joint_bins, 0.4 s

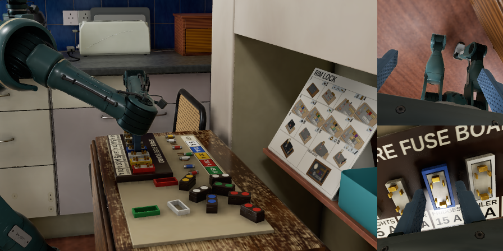R joints 40 53 -49 112 64 -98 88, 405 -263 805, 0 0 -100, -66 -75 0, 41. L joints 121 50 -89 126 -59 98 -102, 311 167 1076, 0 0 -100, 0 -100 0, 110. Torso joints 346. Base. Camera -702 -1288 1294, 77 57 -27, 60 -80 1

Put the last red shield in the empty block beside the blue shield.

119 158 142 143 145 133 117 103 128 128 128 128 128 128 128 255 128 128 128 128
